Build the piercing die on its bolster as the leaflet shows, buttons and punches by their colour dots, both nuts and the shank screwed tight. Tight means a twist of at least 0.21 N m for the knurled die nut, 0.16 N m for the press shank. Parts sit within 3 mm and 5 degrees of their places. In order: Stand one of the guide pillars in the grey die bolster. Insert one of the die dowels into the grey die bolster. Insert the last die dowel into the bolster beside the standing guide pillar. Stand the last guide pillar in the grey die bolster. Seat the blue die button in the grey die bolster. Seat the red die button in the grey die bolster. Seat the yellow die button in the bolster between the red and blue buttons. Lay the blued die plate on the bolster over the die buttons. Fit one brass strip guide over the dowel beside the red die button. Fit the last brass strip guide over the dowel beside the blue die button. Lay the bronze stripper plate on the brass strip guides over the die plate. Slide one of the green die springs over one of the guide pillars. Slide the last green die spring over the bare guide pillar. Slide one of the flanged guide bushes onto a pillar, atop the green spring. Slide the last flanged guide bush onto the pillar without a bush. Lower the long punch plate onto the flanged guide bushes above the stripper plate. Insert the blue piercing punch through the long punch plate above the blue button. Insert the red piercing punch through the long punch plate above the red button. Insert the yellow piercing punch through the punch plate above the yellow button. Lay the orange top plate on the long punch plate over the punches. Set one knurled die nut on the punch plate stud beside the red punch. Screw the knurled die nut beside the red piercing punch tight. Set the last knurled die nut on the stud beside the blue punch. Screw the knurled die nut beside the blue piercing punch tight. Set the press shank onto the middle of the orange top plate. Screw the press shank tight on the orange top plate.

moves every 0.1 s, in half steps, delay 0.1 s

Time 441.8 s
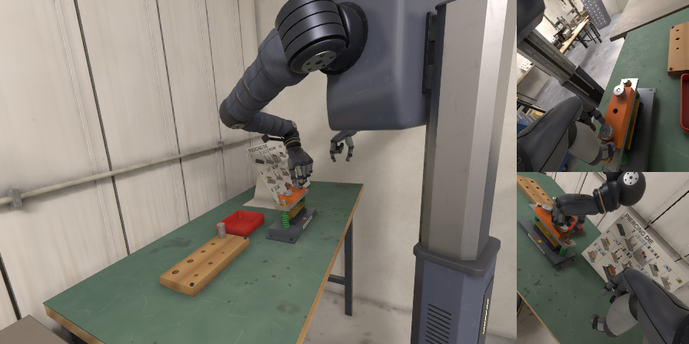C512 R581548505500600500402500521023t515520624i515573626m507544574r490541566l479539559e675463489 L528561467499600500472500596023t515480624i515427626m507456574r490459565l479461559e480494432

R449498469500492500500t500499500 L491454496500490500500
R433498459500488500500 L476456489500476500500r500500501
R420500453500486500500 L461466484500466500500
R411500447500486500500 L449478479500462500500
R407500444500486500500 L446484476500462500500
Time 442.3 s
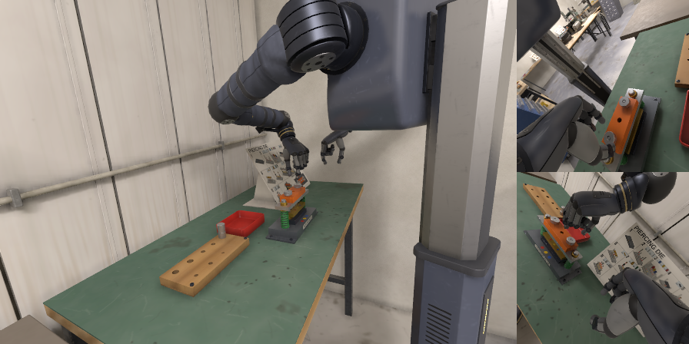C512 R567548496500600500401500513025t515519624i515574626m507544574r490541566l479539559e668480494 L524551465498600500457499590023t515480624i515427626m507456574r490460566l478461559e472490428

R407498444502486500500 L446490476500462500500
R409498444502484500500 L445494478500462498500
R409500444500484500500 L446498476500464498500
R409500444500486500500e390564516 L446498476500464500500
R409500444500486500500 L444500476500462500500
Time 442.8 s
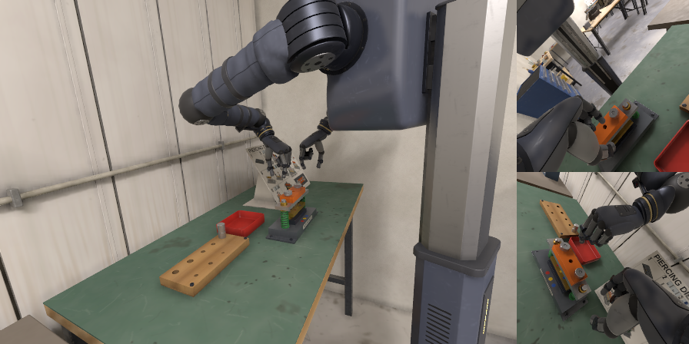C512 R542548481500600500400500499025t515519624i515574626m507544574r490541566l479539559e644507500 L509548459499600500428499569023t515480624i515427626m507456574r490460566l478461559e457489412

R409500444500484500500 L444500476500462500500
R409500444500484500500 L446500476500464500500
R411498445500486500500 L445500478500464500500
R411498445500486502500 L445500478500464500500
R409500444500484502500 L446500476500464500500
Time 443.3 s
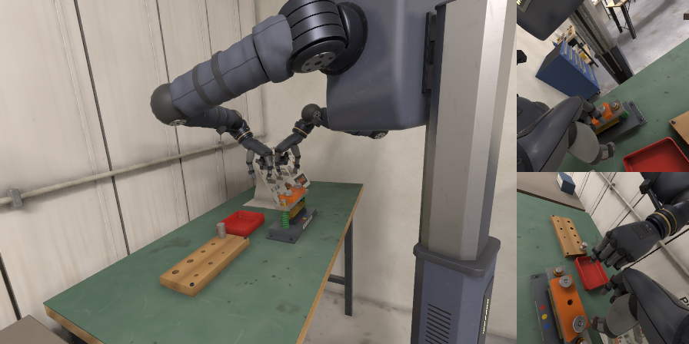C512 R518548465501600500401501485025t515519624i515574626m507544574r490541566l479539559e613518500 L494548453499600500408499540023t515480624i515427626m507456574r490460566l478461559e447488394

R411500445500484500500 L446500476500462500500
R408498440500484502500 L449498479502462498500
R404496439502484502500i500506500 L453500480500464500500l501500501
R403494429502482500500 L462496488498464502500r500499502
R401492418504478499500i499509500m499500501 L466494495495464503500m500500501
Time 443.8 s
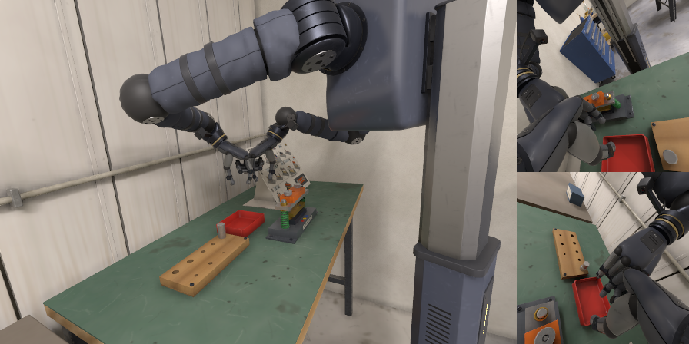C512 R496549454500600499403499474022t515519624i516569625m507544574r490541566l479539559e588521493 L478549445500600501400500509023t515480624i515427626m507456574r490461564l478461559e442486372

R396498409507474497500i499513500 L473494503493462505500m500499502
R511500504500502500500i500516500 L509500506500504500500t500499500m500499502r500497503
R549494518503506496500i500520500 Lr499497504
Ri500516500 L529498518485512511500m500498503r499497503
R500496500i500506500 Lr499498503
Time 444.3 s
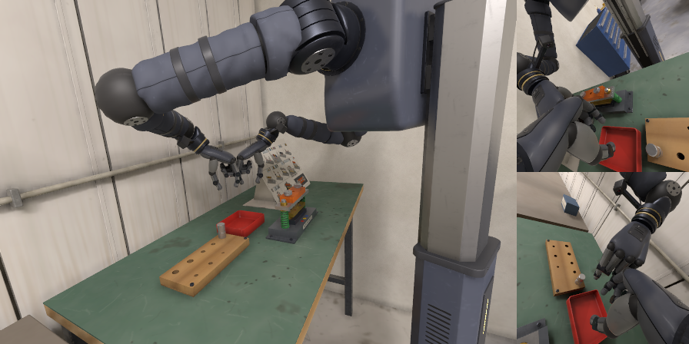C512 R486550450494599491404492474025t515519624i515574625m506544575r490541566l479539560e585522490 L468549439506599510401507492022t515479624i515427626m506458573r491461565l479461560e442485362

Rm501500499
R495496497 L496506489495500503500t500502500i500499500m500499501r500497504
R516492512505502497500i499505500 L488508477495494503500
R540488535503508496500 L480522467493486503500r500497504
R561492551501512496500i500498500 L471546461493480503500r500500501
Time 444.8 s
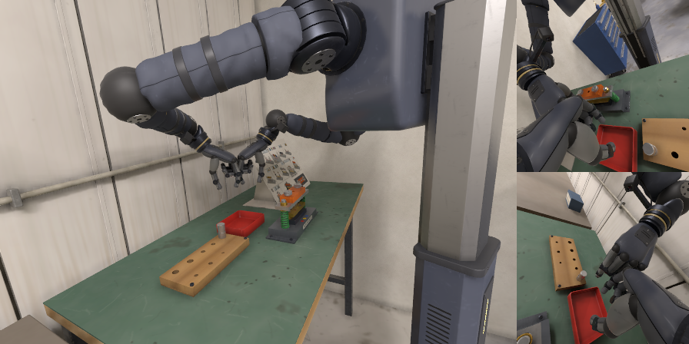C512 R488549451497600496404496472027t515519624i515579625m507544574r490541566l479539560e584521491 L467550438502600503401503490024t515480624i515426626m506457574r490459567l479461560e442485362

R572496558501512496500i500495500 L469568463495476503500r500501499
R575500561503514496500 L475580472495474503500r500501499
R579500561502516498500 L487578485496476501500r500501499
R581500564500516498500 L497562495498482502500r500501499
R582500566501514496500 L500542498497488504500
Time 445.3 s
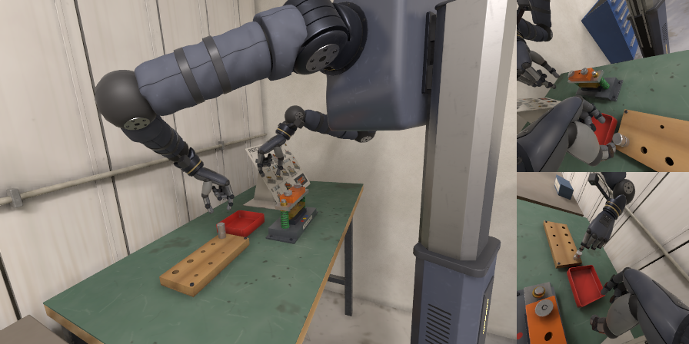C512 R504548465499600498401499483025t515519624i515575625m507544574r490541566l479539560e604520498 L461565430501600499404500471025t515481624i515426626m506457574r490459568l479461560e444489355

R582500566501514496500 L500520500
R581500564500514498500 L500504500r500500499
R579500563502514498500
R581500564503516496500
R581500564501516496500
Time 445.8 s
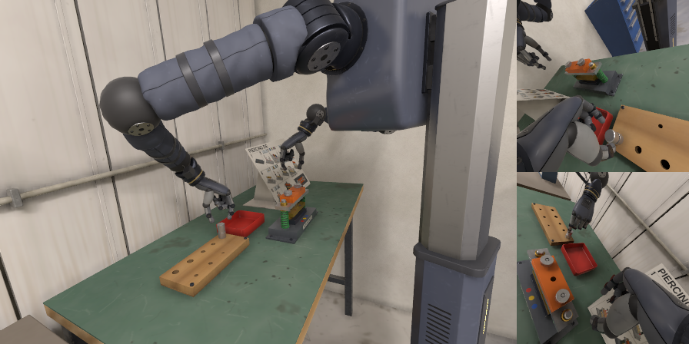C512 R528548485500600499400500498025t515519624i515575625m507544574r490541566l479539560e630513501 L461573430499600497407498464025t515481624i515426626m506457574r490460566l479461560e444491355

R580500566500514498500
R580502566502514498500
R575502561502514498500
R567500553500514498500
R558498547500512498500
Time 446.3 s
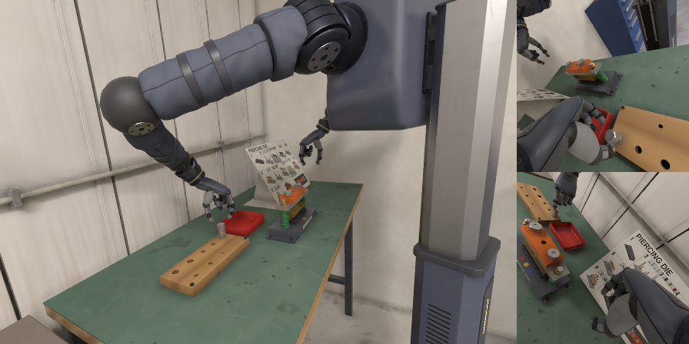C512 R550548503502600501401502512025t515519624i515575625m507544574r490541566l479539560e653498499 L461573430499600497407498464025t515481624i515426626m506457574r490460566l479461560e444491355

R546500536502508498500
R530500525502506498500
R514500511
hold
hold
